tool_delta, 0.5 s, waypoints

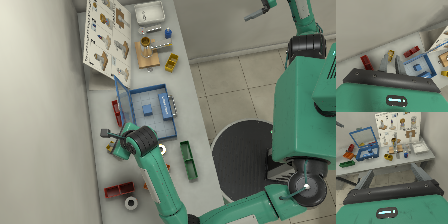R 308 1023 816, -85 48 -21, -21 5 98, 110. L -182 1021 253, -53 82 21, 36 0 93, 21. Base. Camera 1296, 0 94 33, 100 0 0

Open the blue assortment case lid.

R500500500500500500500 L529664523535488444500 B500500500
